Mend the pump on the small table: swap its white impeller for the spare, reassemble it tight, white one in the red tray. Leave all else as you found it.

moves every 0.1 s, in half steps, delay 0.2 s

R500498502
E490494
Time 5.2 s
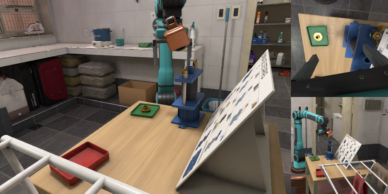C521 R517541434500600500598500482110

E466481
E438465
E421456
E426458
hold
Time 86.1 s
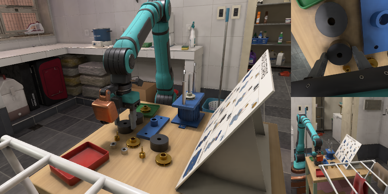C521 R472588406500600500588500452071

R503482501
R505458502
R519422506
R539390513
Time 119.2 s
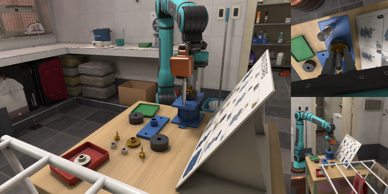C521 R532560422500600500588500452020

hold
hold
hold
R498484501
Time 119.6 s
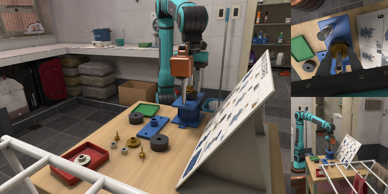C521 R532560422500600500588500452038

R497460499
R485438481
R463432454
R440452419500500500520
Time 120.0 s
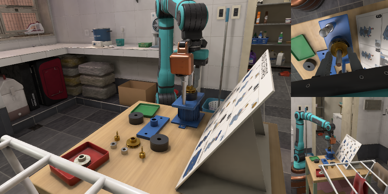C521 R532557422500600500588500452037

R422482395500500500500
R412516382500500500529
R411542380
R413564383
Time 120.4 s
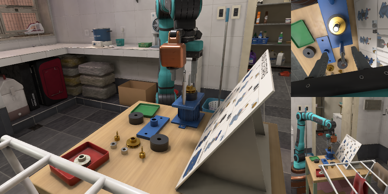C521 R523550411500600500588500452057

R418582392498500501500
R430596406
R443608424
R460602447
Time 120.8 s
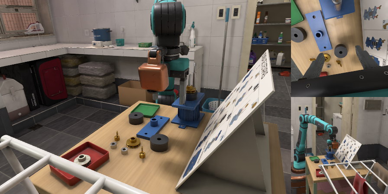C521 R509559390500600501588500452076

R477584470
R491554487
R499526498
hold
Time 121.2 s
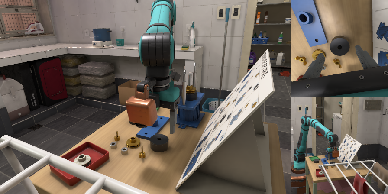C521 R500578379500600500588500452076

hold
hold
R499514503
R499532503
R501544502
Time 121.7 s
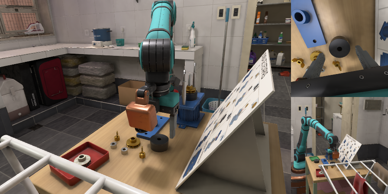C521 R500580379500600500588500452076

R500540500
R501526502
R501510502500500500460
R501500502500500500460
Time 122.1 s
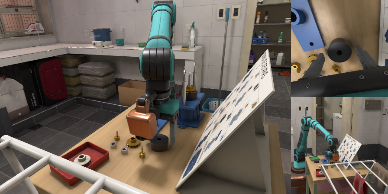C521 R500587379500600500588500452076

R501496502500500500460
R498498501500500500460
R499494503500500500490
R499472503500500500490
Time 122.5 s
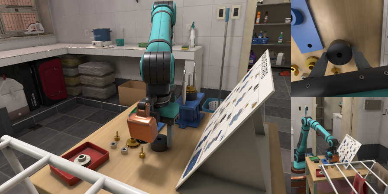C521 R500588379500600500588500452058

R501444502500500500490
R503404505
R506378511
R514360522
R523354533
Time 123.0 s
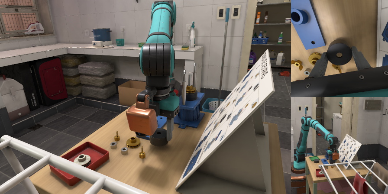C521 R500581379500600500588500452057

R533358548
R542364559
R551374572
R559386584
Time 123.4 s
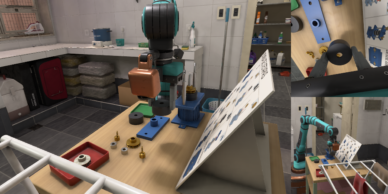C521 R504557384500600500588500452057

R568402595
R574418606
R580442613
R582470617
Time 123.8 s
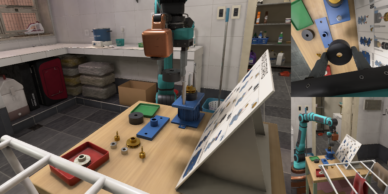C521 R513537397499600500588500452057

R575510603499500498500
R558542582
R535558552
R517552527
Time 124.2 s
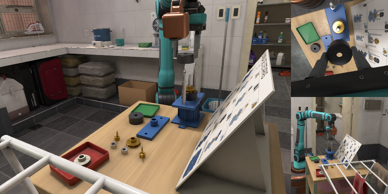C521 R527531416499600500588500452057

R506532511
R500514504
hold
hold
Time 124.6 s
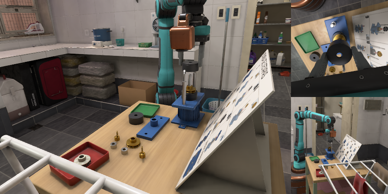C521 R532539422500600500588500452057

hold
R499510503
R499524503
R499540503
